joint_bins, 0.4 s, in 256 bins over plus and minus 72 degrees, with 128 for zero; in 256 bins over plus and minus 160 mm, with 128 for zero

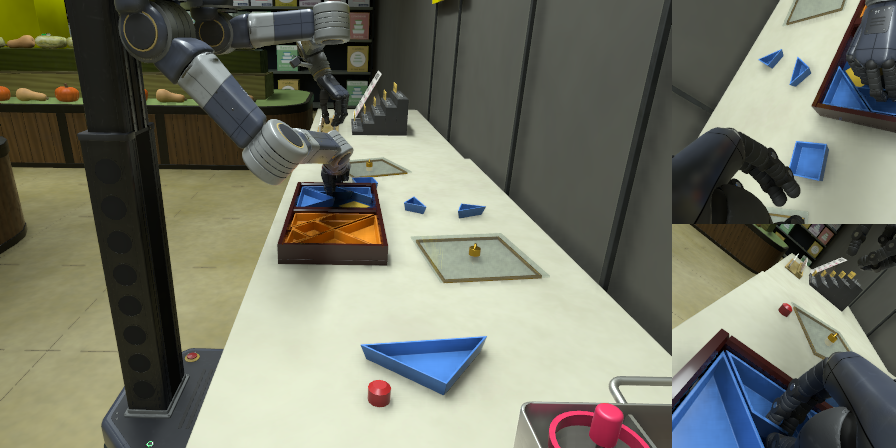R joints 13 48 -93 74 88 -31 -48, 378 171 33, -2 30 -95, 0 95 30, 1, tips 15 39 124, 24 54 126, 7 54 126, -10 43 56, -22 42 51. L joints -2 94 101 104 -69 -102 -136, 374 396 197, -7 5 -100, -82 57 8, 14, tips 15 -33 124, 23 -61 125, 7 -62 126, -10 -40 66, -22 -39 59. Torso joints 631. Base. Camera 426 -1132 445, -2 93 -36, 100 3 1

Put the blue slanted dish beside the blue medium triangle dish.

128 128 128 128 128 128 128 41 128 123 128 128 136 128 128 133 128 128 126 131 128 127 130 128 128 128 128 128 128 128 36 128 128 128 128 128 128 128 128 128 128 128 128 128 128 128 128 128 128 128
